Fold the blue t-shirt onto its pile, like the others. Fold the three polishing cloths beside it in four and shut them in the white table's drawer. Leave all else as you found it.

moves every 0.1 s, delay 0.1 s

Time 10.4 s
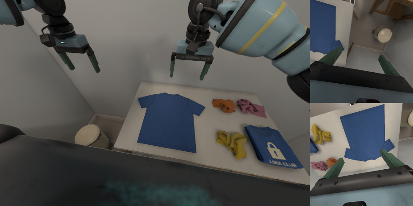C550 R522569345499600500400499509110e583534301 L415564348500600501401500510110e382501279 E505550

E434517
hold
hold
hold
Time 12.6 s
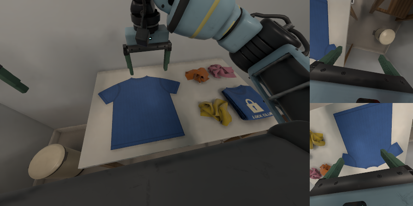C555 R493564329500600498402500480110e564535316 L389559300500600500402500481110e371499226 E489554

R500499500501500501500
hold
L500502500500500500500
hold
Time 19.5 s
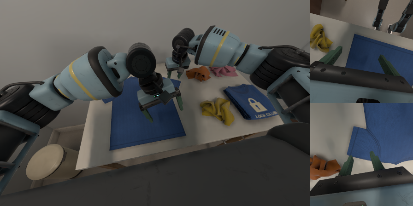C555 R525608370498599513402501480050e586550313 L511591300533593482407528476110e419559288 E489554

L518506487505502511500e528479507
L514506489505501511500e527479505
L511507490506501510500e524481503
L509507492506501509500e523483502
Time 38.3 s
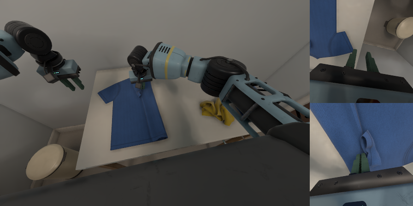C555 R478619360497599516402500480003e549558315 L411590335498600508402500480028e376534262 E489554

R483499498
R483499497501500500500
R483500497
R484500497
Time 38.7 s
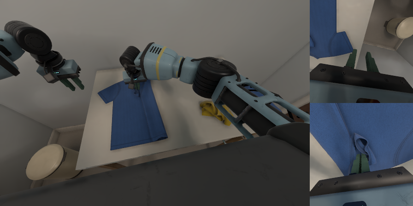C555 R471619358497599517402500480003e542557313 L411590335498600508402500480028e376534262 E489554

R484500497
R484500498
R483500498
R484499497
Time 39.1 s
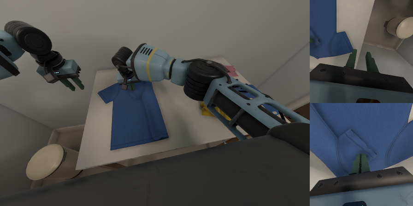C555 R464619357497599517402500480003e534557310 L411590335498600508402500480028e376534262 E489554

R487499498
R491500499
R495500499
hold
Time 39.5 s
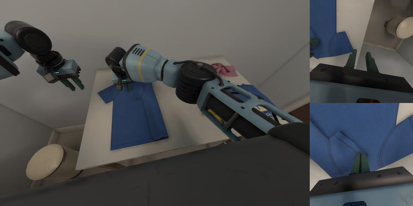C555 R459618356497598517402500480003e527557308 L411590335498600508402500480028e376534262 E489554

hold
hold
R500491499
R499481497500500500505 L500501501
R501473490 L500503503
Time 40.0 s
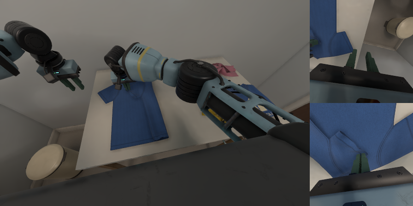C555 R459616356497598517402500480003e527556308 L411590335498600508402500480028e376534262 E489554

R503469482498500500505 L500505505
R507475473497500500500 L500506506
R509483465497500500503 L501506506
R511489460497500499500 L502505506
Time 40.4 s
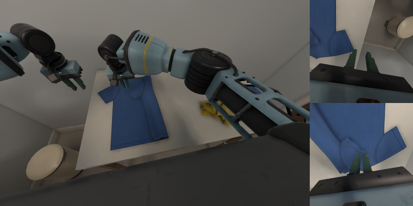C555 R460604347497599515402500480013e534550311 L411592338498600508402500480028e377535263 E489554

R511490459497500499500 L502505506501500500500
R510492459497500499500 L502505506
R509493459497500499506 L502506506
R509494459497500500500 L503506507
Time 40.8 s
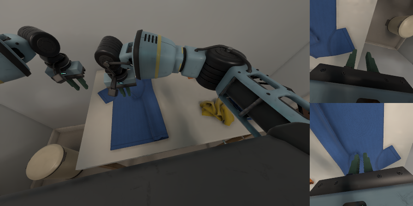C555 R465600329498599511402500480018e543549314 L411595340498600509402500480028e379536265 E489554

R509496459497500500500 L504507507
R508498458497500499500 L504507507
R506500457497500499505 L505508508
R500504458497500499500 L506510509499500499500
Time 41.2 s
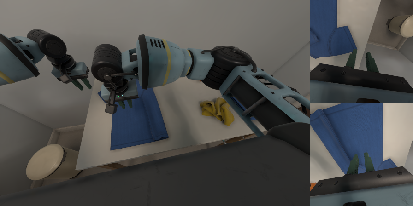C555 R469598310498600508402500480023e547550315 L413598343498600509402500480028e381538268 E489554

R494507459497500499500 L508511509
R488510461497500499500 L509511509
R484512463497500499503 L510511509500500500503
R481514465497500500500 L510511509
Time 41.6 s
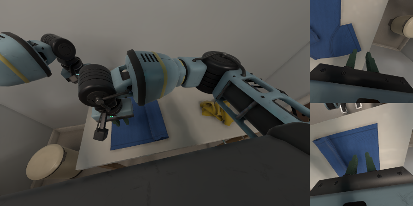C555 R466601292499600504402500480027e541553313 L417603347499600508402501480028e386541272 E489554

R479515468498500500500 L510511509e512503510
R482513475499500500500 L509509507
R487510483499500500500 L507506505500500500500
R493506492
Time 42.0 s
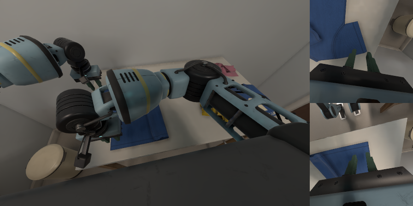C555 R458607279500600501402500480027e530557309 L421606351499600508402501480031e391542276 E489554

L501502501
hold
hold
hold
hold
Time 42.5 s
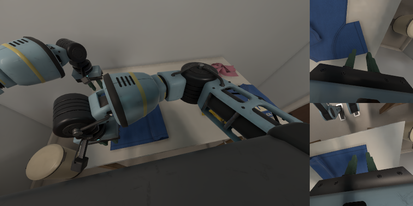C555 R456608278500600501402500480027e528558308 L422607351499600508402501480031e392543277 E489554

R500504499 L500504500
R500510499 L501510500499500500500
R500516498 L502516500
R500520498499500500500 L502519500499499500500
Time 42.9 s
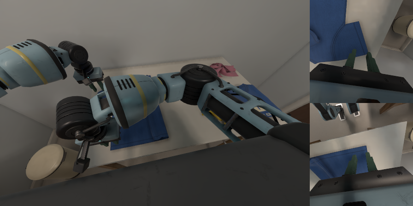C555 R456610278500600501402500480027e528559308 L422610351499600507402501480031e392544277 E489554

R500517498 L502517500498499501500
R501512499500500499500 L502512500
R501506500 L501506500
hold
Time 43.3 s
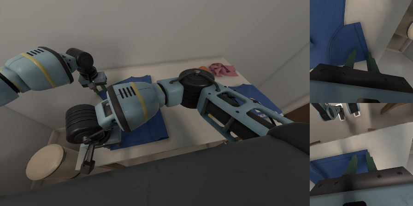C555 R457617277501600500402500480027e528562307 L423617351498600505402499480031e394548279 E489554

hold
L500500500500500500497
hold
R500501500 L500501500
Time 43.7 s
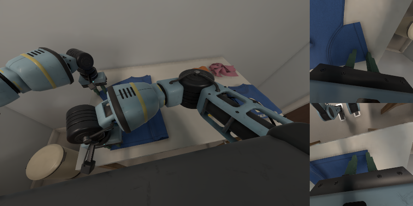C555 R457617277500600500402500480027e528562307 L422617351498600505402499480028e394548279 E489554

R500503500 L500503500
R500503500 L500504500
R500503500 L500504500
R500503500 L500504500
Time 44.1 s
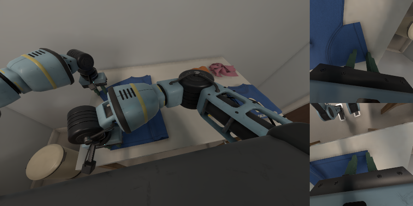C555 R457618277500600500402500480027e528563307 L422618352498600505402499479028e395549279 E489554

R500503500 L500504500500500499503
R499503500
R499503500
R500503500 L500504500500500500497
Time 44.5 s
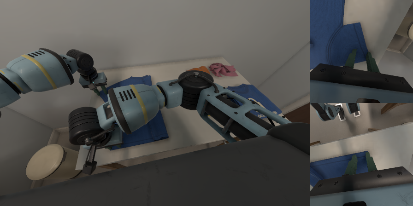C555 R456619277500600500402500480027e528564307 L422618352499600505402500479030e394549279 E489554

R500503501
hold
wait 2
R500503501500500500497 L500504500500501500497
R501503501 L501504500
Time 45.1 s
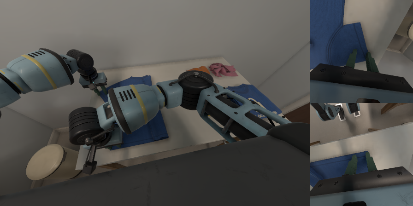C555 R456619277500600500402500480027e528564307 L422618352499600505402500479028e394549279 E489554

R502503501500500500492 L502504500500500500495
R503503501 L503504501
R503503501500500500497 L503504501499500500495
R503503501 L504503500
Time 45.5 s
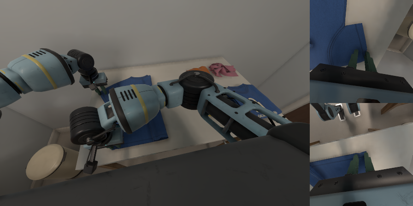C555 R457619277500600500402500480018e529564307 L423618352498600505402499480020e395549279 E489554

R503503501500500500495 L504504500500500500496
R503503501 L504504500
R503503501500500500497 L503504500500500499496
L503504501
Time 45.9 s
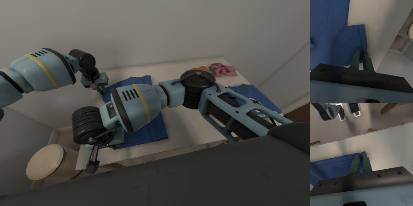C555 R458619277500600500402500480011e530564308 L424618352498600505402499479012e396549280 E489554

R503503501 L503504501500500500495
R503503501500500500495 L504504500
R503503501 L503504500
hold
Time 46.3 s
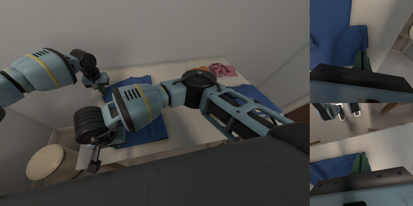C555 R459619277500600500402500480004e531564308 L425618352498600505402500479003e396549280 E489554

R501503501
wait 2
R501501501500500500500 L502500500
R502500501500500501500 L504494501500501501500
R503497501499500503500 L506487502501501502500
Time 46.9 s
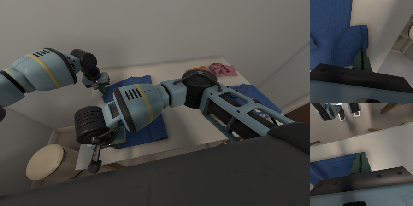C555 R459619277499600500402499480004e531564308 L426617352498600505402500479003e396549280 E489554

R503495501499500504500 L508482502502500502500
R503494501499500504500 L510482502501500502500
R504494501499500504500 L511482502501500502500
R504494501499500504500 L513483503501500502500
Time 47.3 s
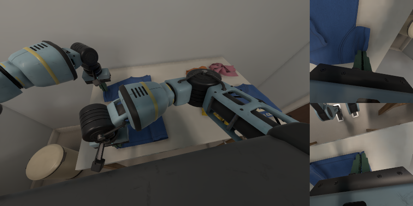C555 R461617278494600498402494480004e535564310 L429611353496600507402497480003e398546281 E489554

R505495500499500504500 L514485503501500502500
R505495500499500504500 L515485503502500502500
R505495501499500504500 L516486503
R506496501499500504500 L517489504501500502500e513489505
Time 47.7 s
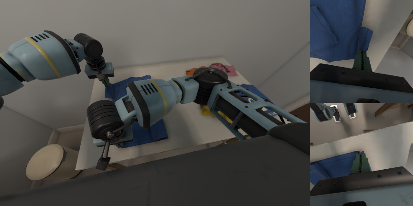C555 R463615278488599497403488480004e540564311 L435603354493599509402495480003e401542282 E489554

R506497501499500504500 L518490504501500502500e514492506
R506497501499500504500 L519491504501500502500e515494506
R506497501499500504500 L519492504501500502500
R506497502499500504500 L520493504502500502500
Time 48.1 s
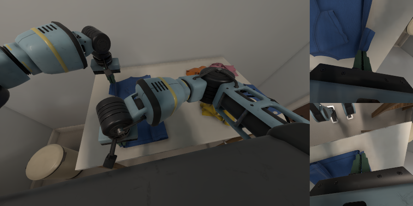C555 R465613279482598496404481481004e546564312 L443599356490599511402492479003e407538285 E489554

R507498501499500504500 L520495504502500502500
R507499501500500504500 L520496504
R507499501500500504500 L520498504501500502500
R507499501499500504500 L520501504502500502500
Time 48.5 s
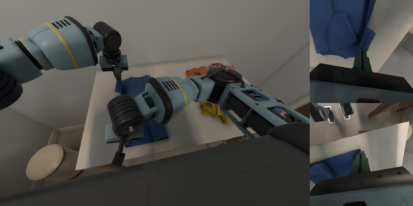C555 R468612279476597495405475481004e552566313 L452596358487598513403490479003e414537288 E489554

R507500501499500504500 L521502504502501502500
R506501501499500504500 L521503504501500502500
R506501502499500504500 L520504504501500502500
R507501502499500504500 L520505504502500502500
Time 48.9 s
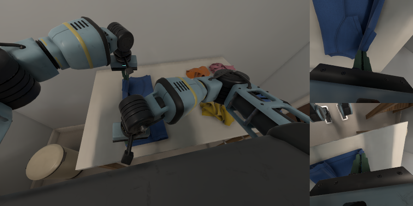C555 R471612280470595494407469481004e559567314 L461597359484598515403487479003e423538290 E489554

R507501501499500504500 L520506504502500502500e521501503
R507502501499500504500 L519508503502500502500
R506503501499500504500 L517510503502500502500
R505504501499500504500 L516513503501501502500
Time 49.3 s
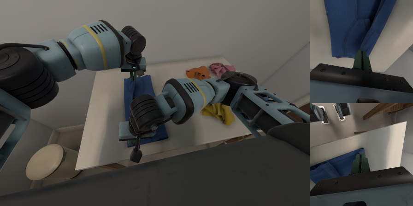C555 R474612281464593493409464482004e566569313 L470599361481597518403485479003e432539291 E489554

R505504501499500504500 L515514503501501502500
R505504500499499505500 L514515503502500502500
R504505501499500505500 L513516502502500502500
R504506501499500504500 L512518502502500502500
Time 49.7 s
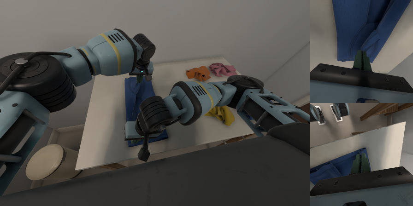C555 R477614281458590491411457482004e572572312 L477605362478596520404483479003e441543292 E489554

R503506500499500504500 L510518502502500502500
R502505500499500504500 L507515501501500502500
R501503500 L504510501
R501502500500500501500 L501506500
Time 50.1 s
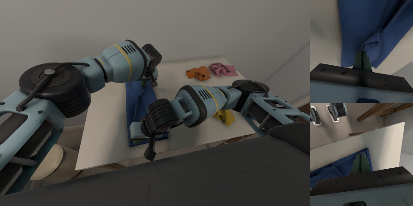C555 R478616281453587490414452483004e578575310 L481613363475594522404480478003e447548291 E489554

R500501500500500501500
L500500500
hold
R500500500500500500510 L501500500500500500510
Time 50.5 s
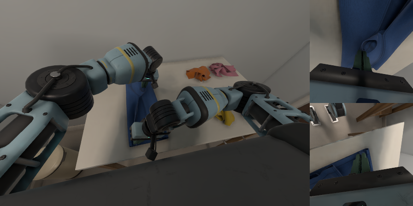C555 R478617281451587490415450483004e579575309 L481614363475594522404480478003e448549291 E489554

R501500500500500500503 L501500500500500500505
L502500501500500500508
R501499501500500500505 L503500501
R502499501500500500512 L503499501500500500507
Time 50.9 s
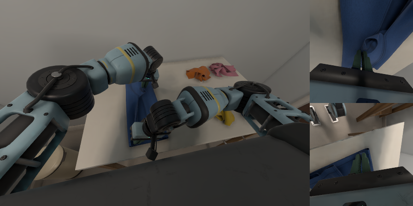C555 R478617281451587490415450483006e579575309 L482614363475594522404480478011e449550291 E489554

R502499501 L502499500
L502500500
hold
hold
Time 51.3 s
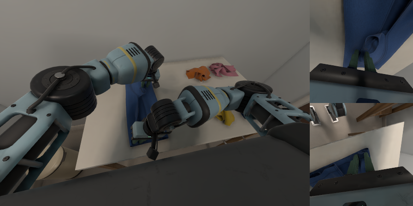C555 R479616282451587490415450483018e580575309 L483614363475594522404480478018e450550291 E489554

hold
R504500500501500496500 L504501501501500499500
R508501501502500493500 L508501502501500498500
R510501502502500489500 L511501502501500496500
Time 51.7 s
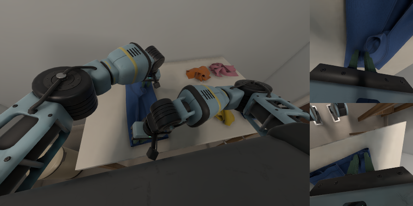C555 R480616282455589491413454482018e579574309 L484614364476594523404481478018e451550291 E489554

R513501503502500486500 L514501502502501494500
R514500503503500485500 L516500503502501494500
R515498503503500486500 L516498503501501494500
R517492503503500488500 L514491500501501494500
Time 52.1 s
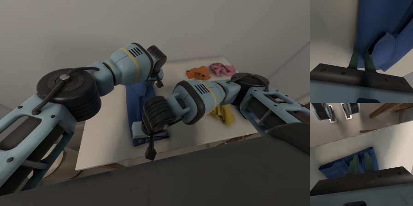C555 R486617283474596495406473481018e574569312 L491614365484595525403489479018e453551290 E489554

R518485504502500490500 L510484498500500494500
R515480504501500492500 L503479497499500495500
R512477504501500494503 L498478495499500496503
R511476504501500496500 L495478495499501497500
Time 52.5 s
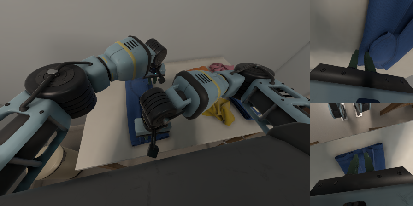C555 R493610285487599497403487480020e572562314 L494607364492597525402497480018e450548291 E489554

R513478504501500496500 L494479494499501498504e483485501
R515480506500500497500 L491480491497500498500e483485501
R515481507500500497503 L487482489494500498500
R515484508 L484485488494500499500
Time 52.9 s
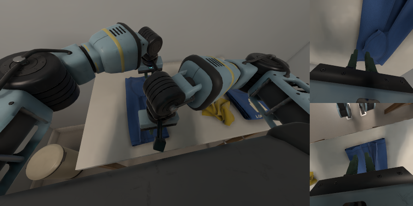C555 R499600287492600498402492480024e575555315 L490598360496598522402500480022e442542292 E489554

R515487508501500498500 L483487486495500499503
R515489508 L482488485495500499500
R515489508500500498500 L481489485495500499500
R515489508 L481490485496500500500
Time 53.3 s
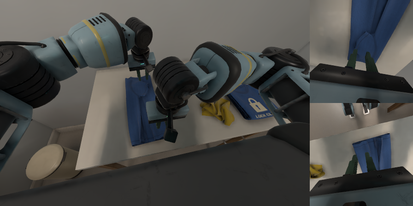C555 R506594291495600499402495480024e581551314 L483592354497599514402500480025e432539291 E489554

R514490509500500499503 L480490485496500500500
R514491508500500498500 L481490485496500499500e476493494
R514491508500500498504 L481490485497500499503e477492494
R514491508 L480491485497500499500e478493494
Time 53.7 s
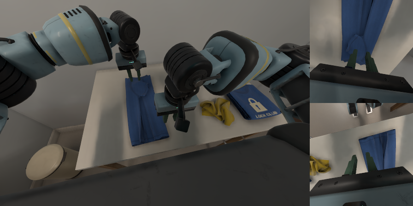C555 R512590294497600499402497480028e587548313 L474588347498600509402500481025e421536289 E489554

R514491509501500499500 L480491485497500500500
R514491509 L480491485497500500500
R514491508500500499500 L481491485497500499500
R514491508e513492494 L481491485497499499500
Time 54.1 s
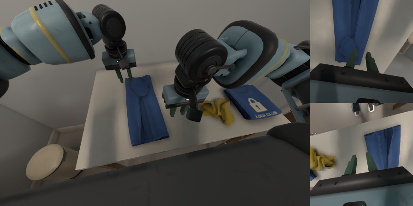C555 R518586298498600500402498480028e594546311 L465584341499600505402500480028e411533286 E489554

R513491508500501499500 L481492485497500500500
R511493507 L484493488497500500500
R508495505500500499500 L489494492
L495497496499500500500
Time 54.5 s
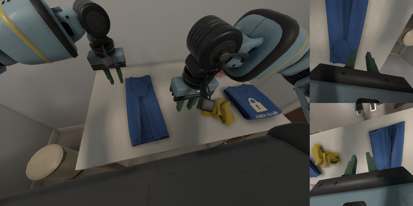C555 R524582301500600500402500480028e599543308 L458580335500600501402500480028e402532282 E489554

R501499501
hold
hold
R499501499500503500500 L501502495500503499500
R499502498500507501500 L502504489501507499500
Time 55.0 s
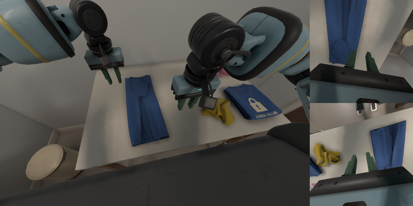C555 R524582302500600500402500481028e600542308 L457580334500600500402500481028e401532281 E489554

R498504496499511502500 L503505484501511499500
R497505496499514502500 L505506480501514498500e488501493
R497505496499515502500 L505507478501516497500
R496506496498516502500 L505507478501516497500
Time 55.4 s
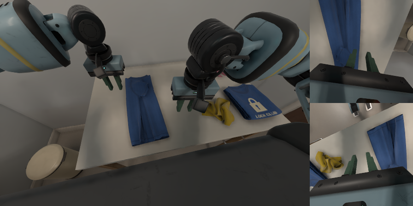C555 R523584301498600499400498499028e600544308 L459582326502600502400503499028e397534279 E489554

R496507495498516502500 L505508479501515498500
R496506496499515502500 L506507480502515498500
R496506496499515503500 L506507480501516498500
R496506496499516503500 L506507480501516498500
